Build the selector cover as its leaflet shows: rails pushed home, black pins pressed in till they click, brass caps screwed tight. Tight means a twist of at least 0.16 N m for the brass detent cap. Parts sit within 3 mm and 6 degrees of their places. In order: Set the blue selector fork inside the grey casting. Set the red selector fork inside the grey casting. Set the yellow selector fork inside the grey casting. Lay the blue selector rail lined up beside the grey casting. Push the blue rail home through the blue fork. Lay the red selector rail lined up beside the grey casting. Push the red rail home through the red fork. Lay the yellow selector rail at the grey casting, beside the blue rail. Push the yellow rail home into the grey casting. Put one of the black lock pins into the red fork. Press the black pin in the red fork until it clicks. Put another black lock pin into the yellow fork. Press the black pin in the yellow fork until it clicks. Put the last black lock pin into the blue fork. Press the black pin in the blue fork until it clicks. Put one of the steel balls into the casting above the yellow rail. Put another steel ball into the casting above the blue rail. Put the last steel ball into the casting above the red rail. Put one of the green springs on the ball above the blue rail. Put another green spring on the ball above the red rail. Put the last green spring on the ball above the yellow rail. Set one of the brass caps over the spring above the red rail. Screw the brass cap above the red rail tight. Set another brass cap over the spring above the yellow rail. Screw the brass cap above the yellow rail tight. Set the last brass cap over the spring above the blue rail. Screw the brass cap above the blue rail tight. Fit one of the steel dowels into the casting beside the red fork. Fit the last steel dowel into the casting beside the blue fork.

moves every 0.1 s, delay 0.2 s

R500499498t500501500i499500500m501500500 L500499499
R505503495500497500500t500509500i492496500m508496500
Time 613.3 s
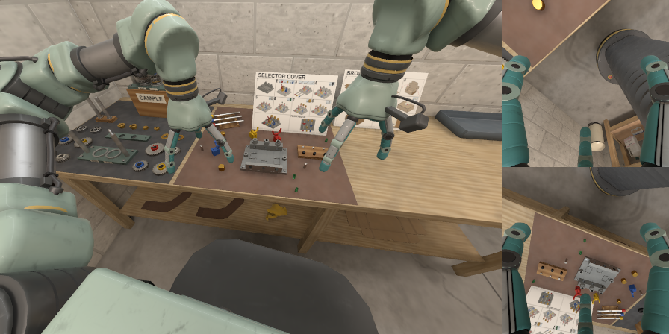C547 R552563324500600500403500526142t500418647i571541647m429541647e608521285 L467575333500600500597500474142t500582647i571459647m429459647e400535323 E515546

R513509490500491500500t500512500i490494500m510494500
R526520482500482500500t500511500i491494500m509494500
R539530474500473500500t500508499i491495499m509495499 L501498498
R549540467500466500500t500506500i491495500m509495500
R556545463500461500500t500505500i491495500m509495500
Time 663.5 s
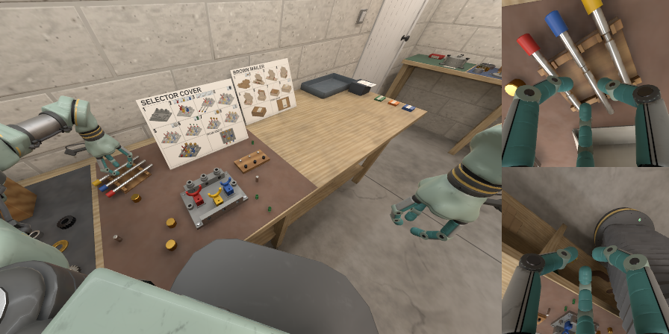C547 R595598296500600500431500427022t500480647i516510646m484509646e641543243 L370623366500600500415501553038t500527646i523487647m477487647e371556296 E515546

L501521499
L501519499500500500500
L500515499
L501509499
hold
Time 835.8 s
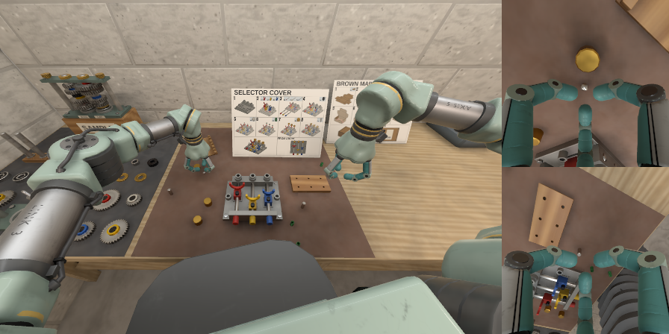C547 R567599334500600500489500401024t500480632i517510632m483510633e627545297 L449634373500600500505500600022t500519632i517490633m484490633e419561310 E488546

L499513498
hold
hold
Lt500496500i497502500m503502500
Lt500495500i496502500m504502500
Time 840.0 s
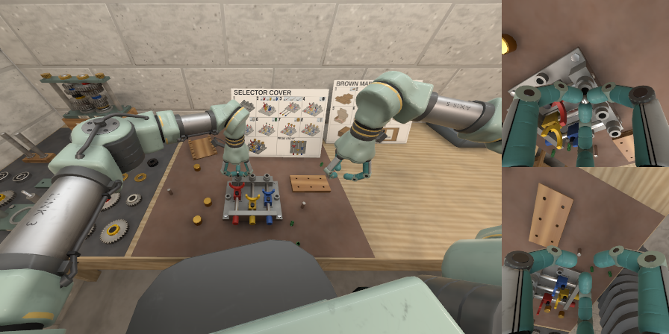C547 R567599334500600500489500401024t500480632i517510632m483510633e626545297 L488623356500600499500501600008t500511632i511494632m489494632e432554313 E488546

L499503499
hold
hold
hold
L499499498
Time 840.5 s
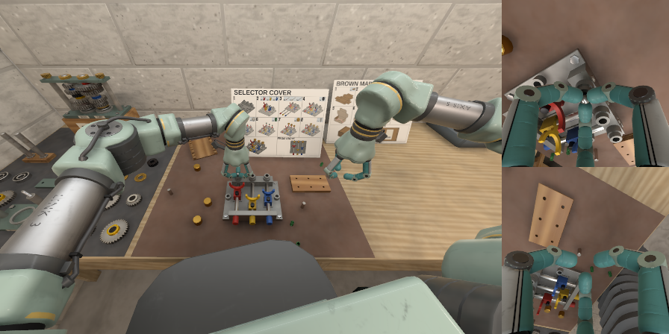C547 R567599334500600500489500401024t500480632i517510632m483510633e626545297 L488625356500600499500501600008t500511632i511494632m489494632e432555313 E488546

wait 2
Rt500498502i502501502m498501502
Rt500485511i514508511m487508511
Rt500462517i533519517m467519517
Rt500448512i546526512m454527512
Rt500458503i540523502m460523502
Rt500474497
hold
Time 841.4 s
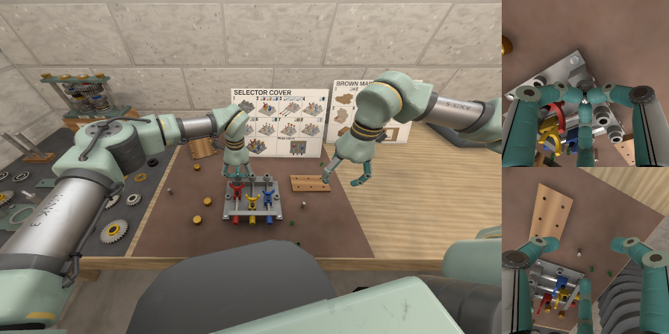C547 R567599334500600500489500401094t500444650i547527650m452527650e626545297 L488625356500600499500501600008t500511632i511494632m489494632e432555313 E488546

Ri503502499
hold
Lt500499499i498501499m502501499
Lt500499500i499500500m501500500
Lt500502500i501499500m499499500
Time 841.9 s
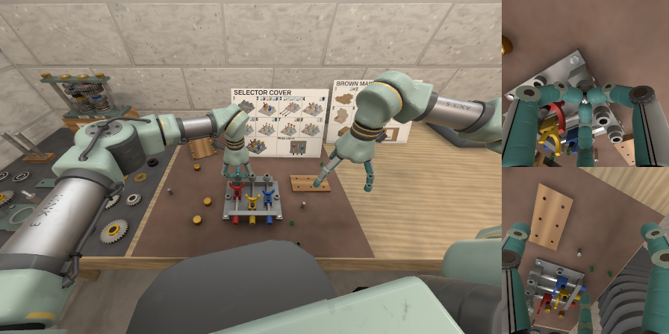C547 R567599334500600500489500401142t500418647i571541646m429541646e626545297 L488625356500600499500501600008t500511632i511494632m489494632e432555313 E488546

Lt500503500i503499500m497499500
Lt500504500i504498500m496498500
Lt500504500
hold
hold
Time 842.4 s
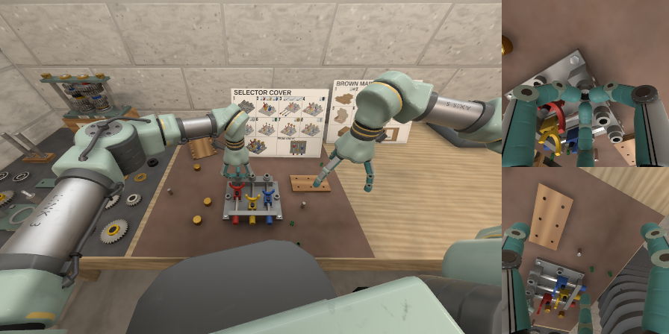C547 R567599334500600500489500401142t500418647i571541646m429541646e626545297 L488625356500600499500501600014t500514632i513492633m487492633e432555313 E488546

R501500505t500509500i493496500m508496500 L500493499t500503500i502499500m498499500
R504502516t500512500i489494500m511494500 L500482499t500503500m498499500
R509506534t500511500i490494500m510494500 L493471495500498500500m498499500
R514510552t500508500i491494500m510494500 L482464487500495500500
R518514567t500506500i490494500m510494500 L466466476500492500500
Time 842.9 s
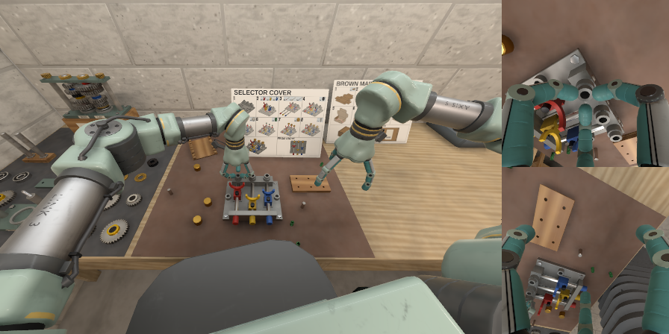C547 R567599336500600500489500401132t500426647i564537647m437537647e626545298 L488624356500600499500501600021t500519632i516491633m484491633e432554313 E488546

R519516575t500505500i490494500m510494500 L452473467500490500500e443486484
R520517579t500506500i490495500m510494500 L441480459500489500500e433492478
R521516579t500507500i490495500m510494500 L436485456500489500500
R519517571t500508500i490494500m510494500 L435486455500489500500
R516519556t500508500i490494500m510494500 L436486454499489500500
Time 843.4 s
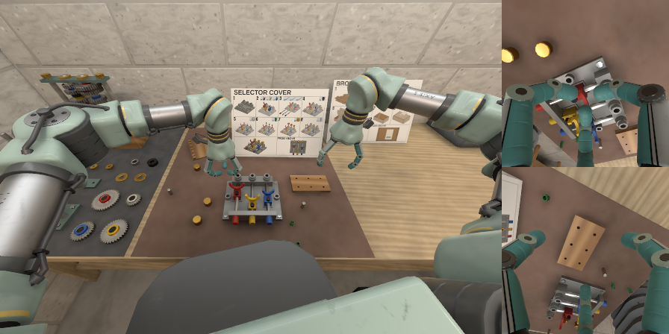C547 R574605361499600499489499401101t500437647i549528647m451528647e618545307 L475612347500600500490500600023t500520632i517490633m483490633e415547308 E488546

R511519536t500509500i490494500m510494500 L436486455499489500500
R506516518t500509500i490494500m511494500 L436486454499489500500
R502511507t500508500i489494500m511494500 L436486454500489500500
R500507501t500511500i489494500m511494500 L436486454500489500500
R499505499t500512500i489494500m511494500 L436486455500489500500
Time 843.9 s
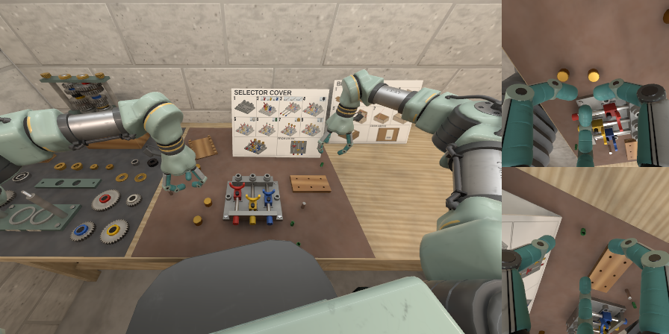C547 R580613383499600499489499401070t500450647i535520647m466519647e608548317 L449607329500600500475500597023t500520632i517490633m483490633e388544292 E488546

R499505499t500513500i489494500m510494500 L436486455499489500500
R499505499t500513499i495497499m505497499 L438487457499489500500
R499505499t500514499i495497499m504498499 L440487458499489500500
R499504499t500503499m503498499 L448489464500491501500
R499505498t500503499i492495498m507496498 L459491471500493501500
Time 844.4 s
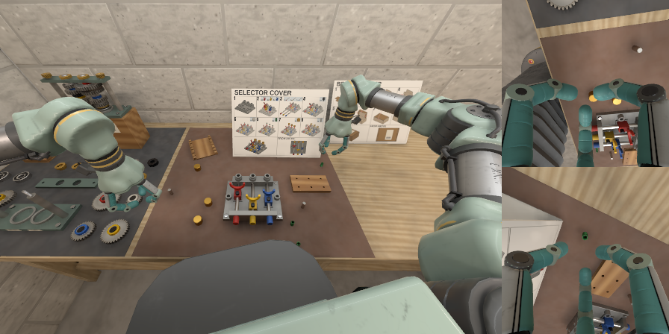C547 R581616384500600500489500401035t500468647i520512647m481511647e607550318 L423602312501600500460500592023t500520632i517490633m483490633e368543268 E488546

R500505499t500504500i499499500m500500501 L474494480500496501500
R500505499t500504501 L486497489
R500505499t500504500 L495498496499499500500
R500505499t500501500i499499500m502499499
R500505499t500502500i501501501m499500500
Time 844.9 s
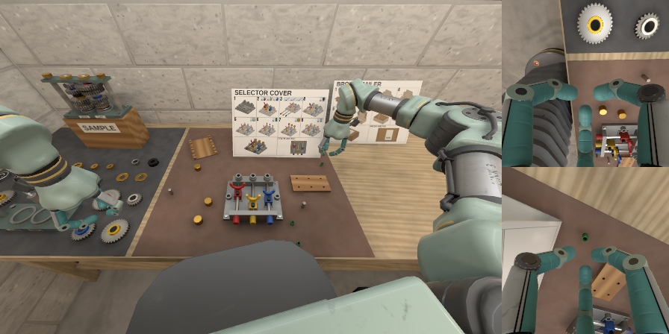C547 R581619384500600500489500401023t500477646i515509646m484509646e607552319 L408599302500600501452500588023t500520632i517490633m483490633e360543250 E488546

R500505499
R500505498
R500505498
R500505498
R500505499
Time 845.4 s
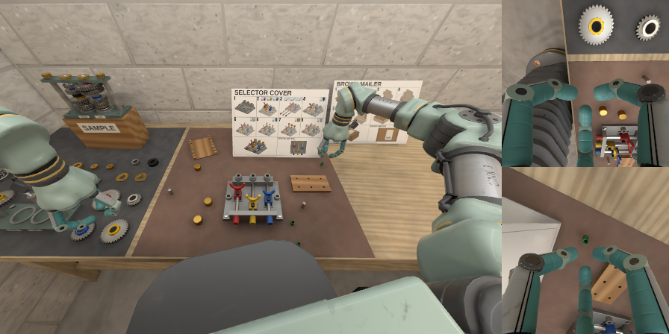C547 R580621384500600500489500401023t500480647i517510647m483509647e607553319 L407598301500600500451500587023t500520632i517490633m483490633e359543249 E488546

R500505499
R500505499
R500505499
R500505499 L500499498
R500505499
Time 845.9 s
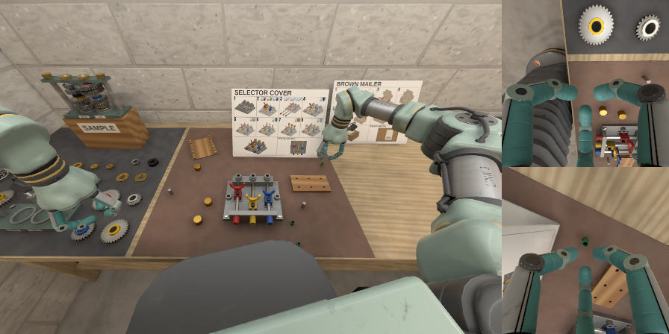C547 R580624384500600500489500401024t500480647i517510647m483510647e607554319 L407598301500600500451500587023t500520632i517490633m483490633e359543250 E488546

R500504498
R500504498
R500504499
R500504499
hold
